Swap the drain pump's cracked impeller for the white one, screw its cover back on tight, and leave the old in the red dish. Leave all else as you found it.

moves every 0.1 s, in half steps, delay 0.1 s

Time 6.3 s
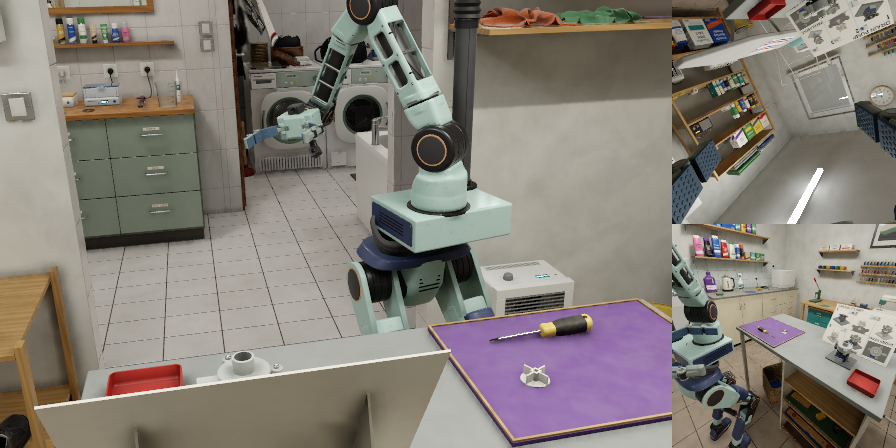C520 R460586622466507406593487465138e517512645

hold
R500494500
R500482500e500482500
R500466500e498464501
R500454500e502454499
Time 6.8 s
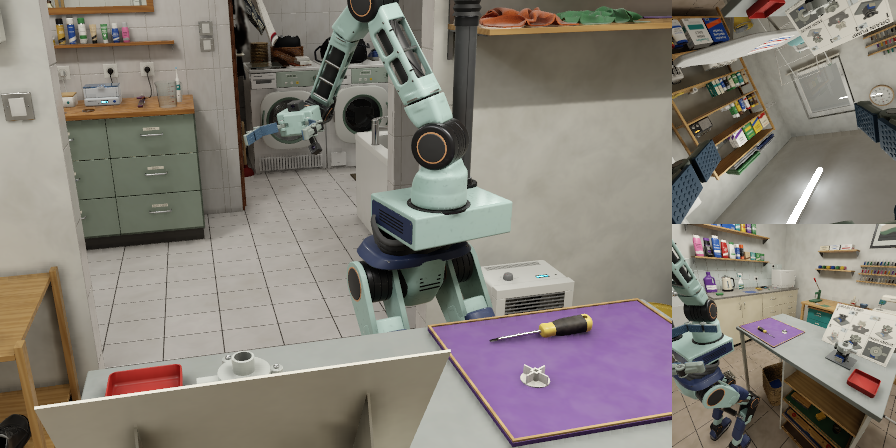C520 R460582622466507406593487465138e518510645

R500448500e507454496
R500452500e504456498
R500458500e500458500
R500466500e495462503
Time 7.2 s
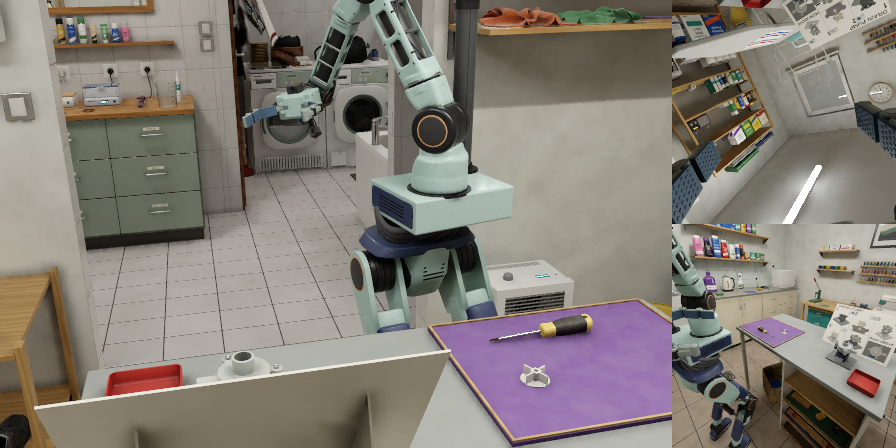C520 R460572622466507406593487465138e519500645

R500478500e491472505
hold
hold
hold
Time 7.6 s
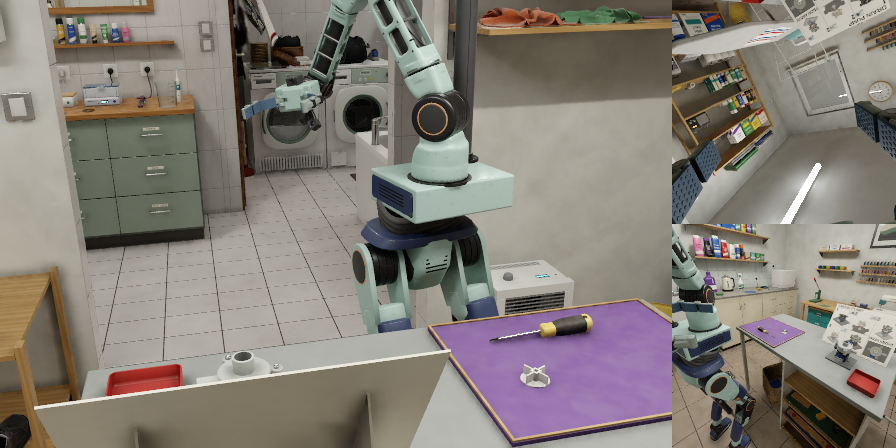C520 R460568622466507406593487465138e517494645

hold
hold
B500499500
B500496499
B499492497
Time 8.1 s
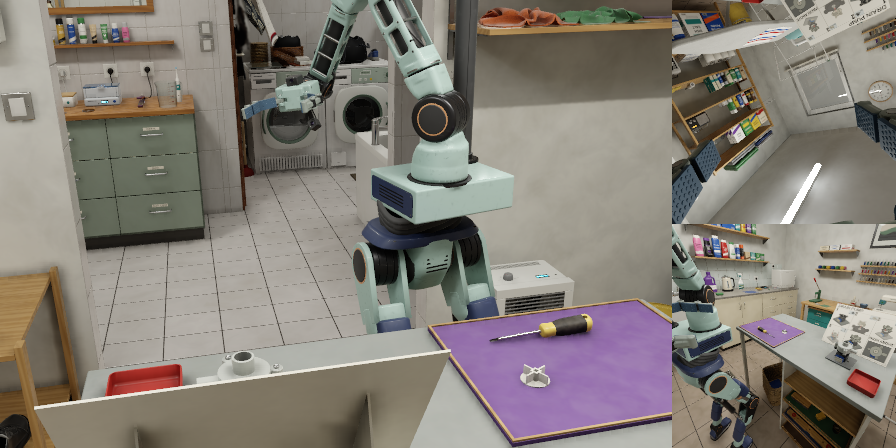C520 R460568622466507406593487465138e517494645

B498488495
B498484494
B497480492
B497477491
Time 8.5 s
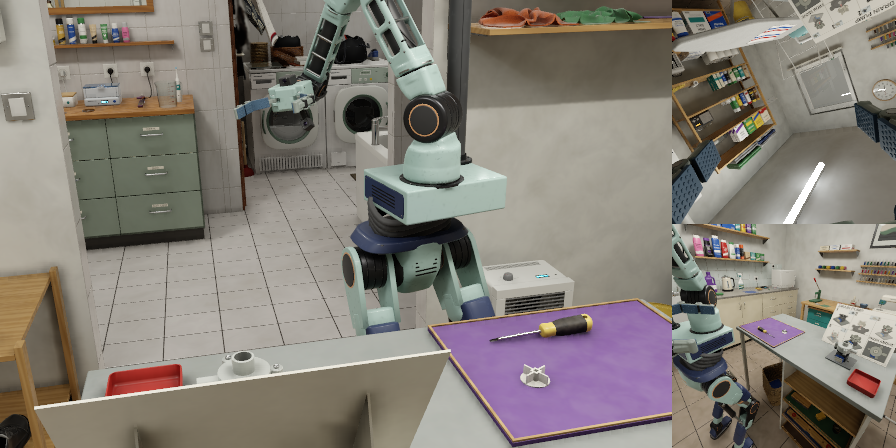C520 R454568622464507407592487464138e513494644

B496474490
B496471489
B496469488
B496466487
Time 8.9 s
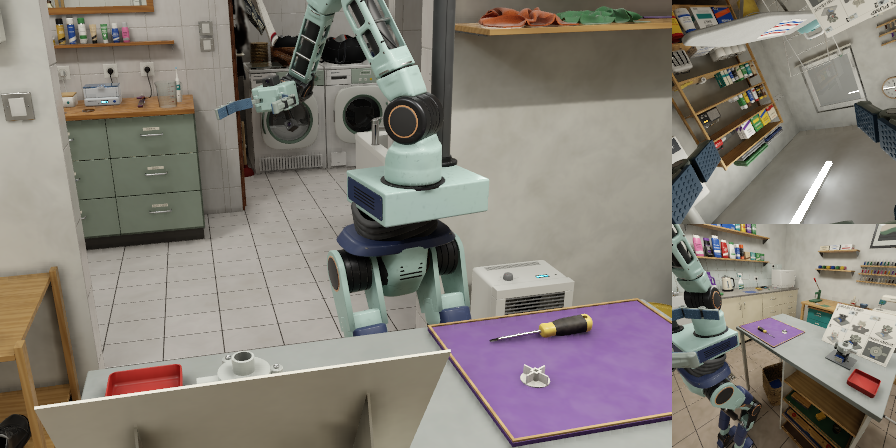C520 R442568622461507408591487461138e502494642

B495464486
B494463485
B494463485
B495462485
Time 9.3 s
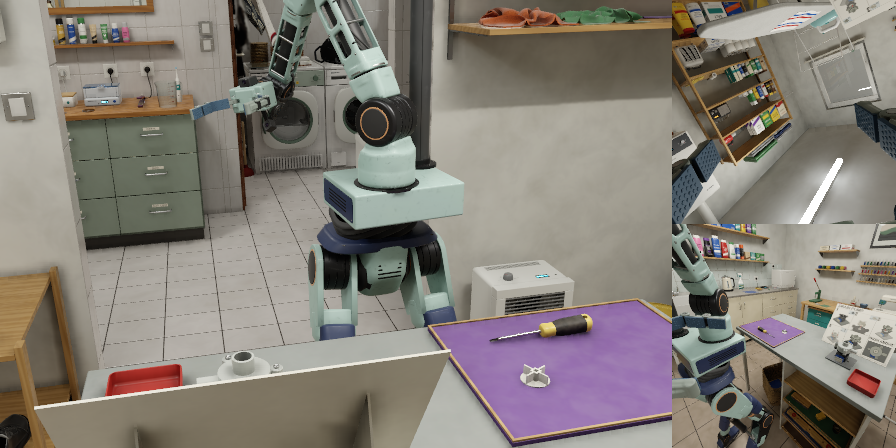C520 R427568622457507410589487457138e488494640

B495462486
B495463486
B495465486
B495466486
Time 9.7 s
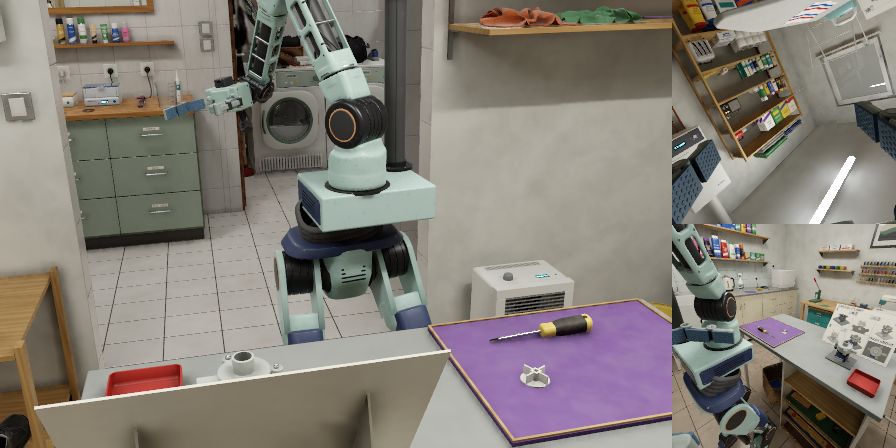C520 R410568623454507412587487453138e473494638

B495467487
B496470489
B497472490
B497475490
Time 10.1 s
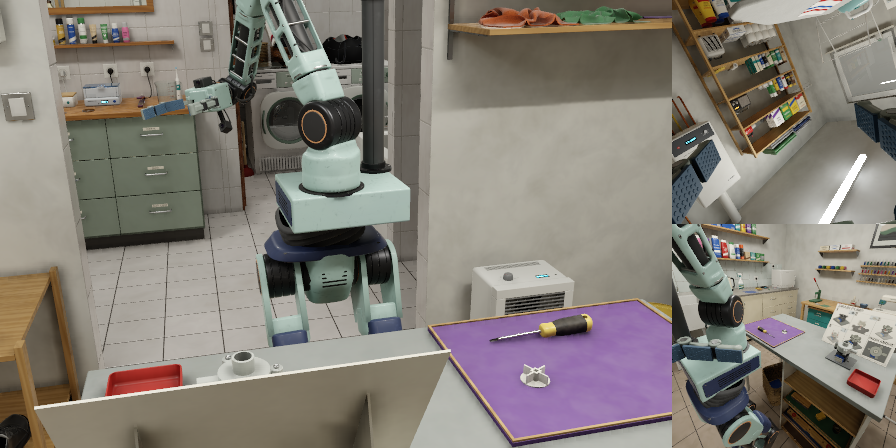C520 R397568624450507414585487450138e459494637

B497479491
B497483493
B498486495
B499490496
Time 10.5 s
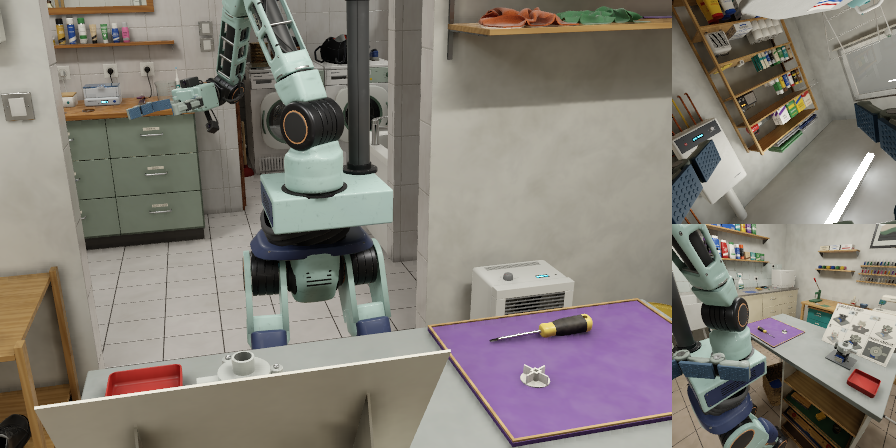C520 R388568626448507415584487448138e450494637

B499494498
hold
hold
hold
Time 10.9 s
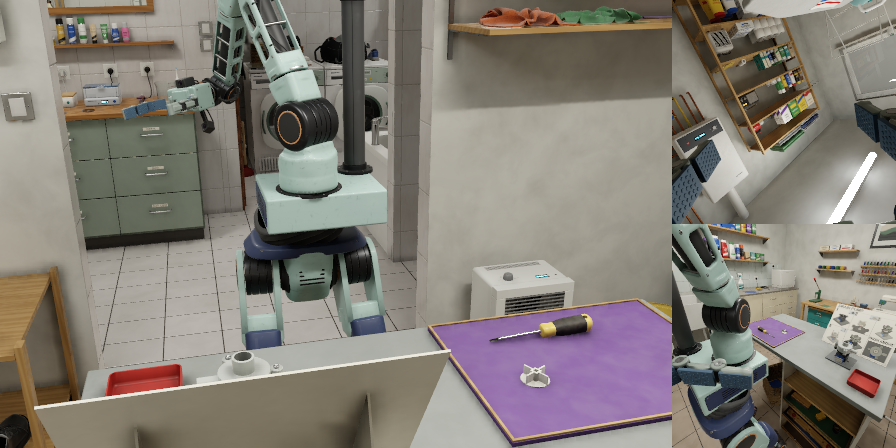C520 R386568626448507415584487447138e447494637

hold
hold
R501504488503494501500
R500508473503488501495
R499514449505478502500
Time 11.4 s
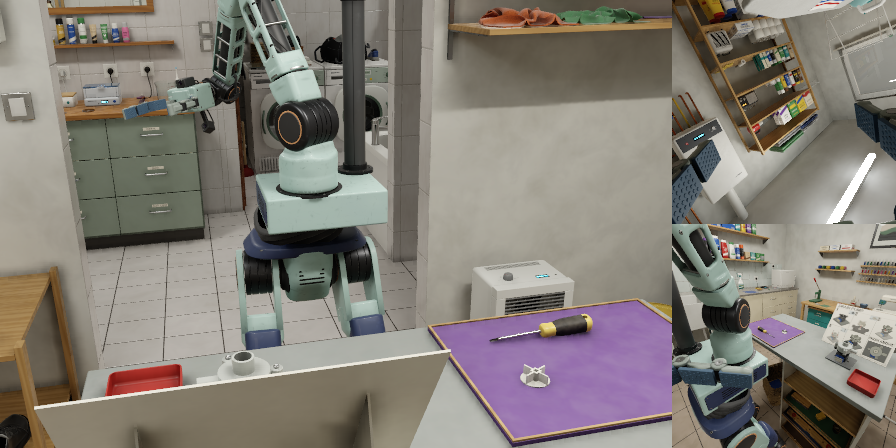C520 R386568625449507414585487448138e447494637

R500520430510468502492
R502522420513462503500
R506524419512460505496
R509524417512458505500
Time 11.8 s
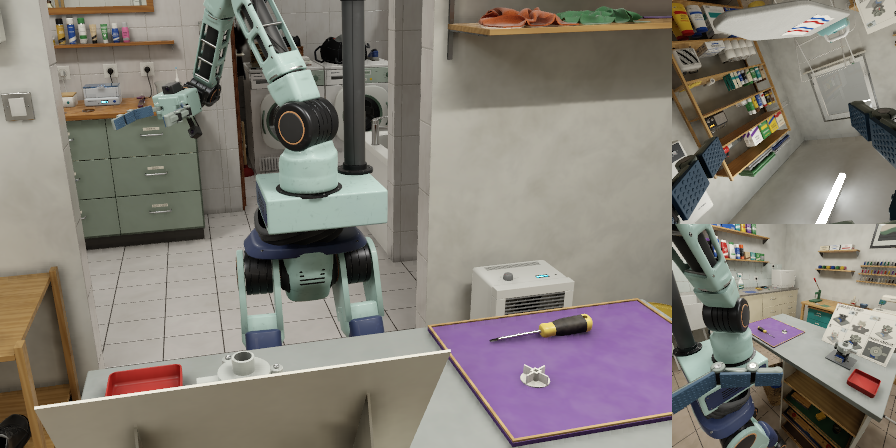C520 R386572611469513406594491467130e442495634

R513524419512460505497
R516524422511460508500
R522522424509460509496e477506478
R524522427508460507500e479506477
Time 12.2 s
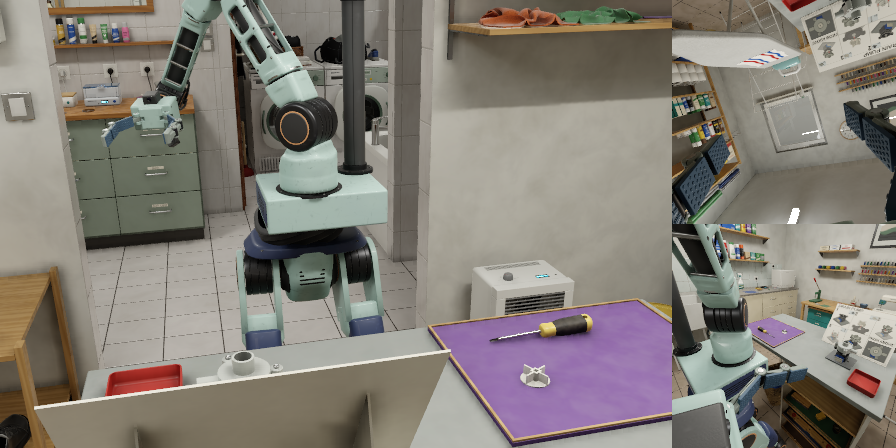C520 R389578593499520402600498498123e436497628

R526522428509460509496e477508473
R527524430509460509500
R531524433507458510497
R534522435507458510500
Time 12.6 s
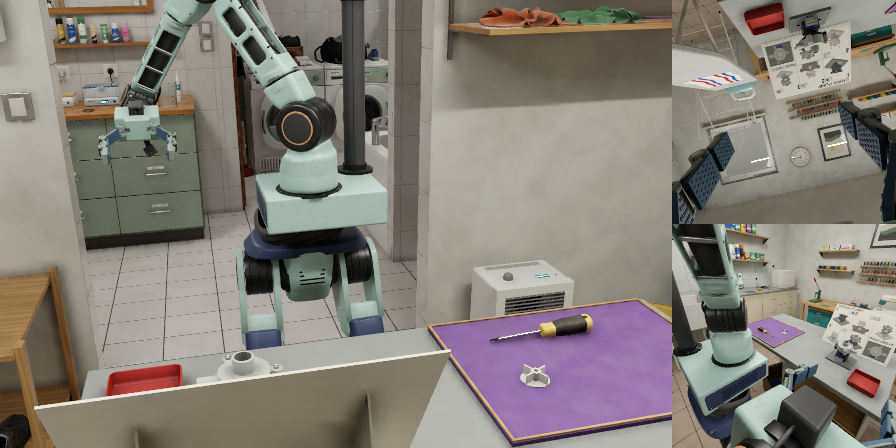C520 R394583577527527408596503529114e431499623

R535522437506458512496
R536522439506458512500
R540522442504458512496
R542522445504458512500
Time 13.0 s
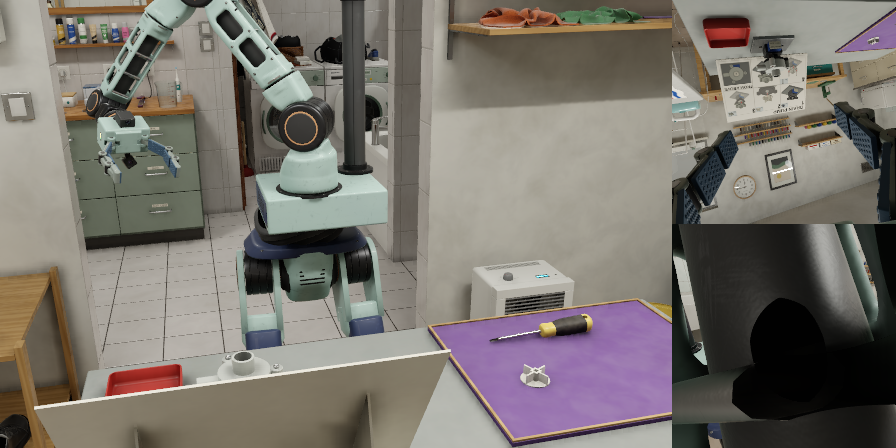C520 R402588563553535423580508559107e426501614

R542522445502458513496
R543522447502456513500
R543522449502456513496e488510459
R545520452500456513500
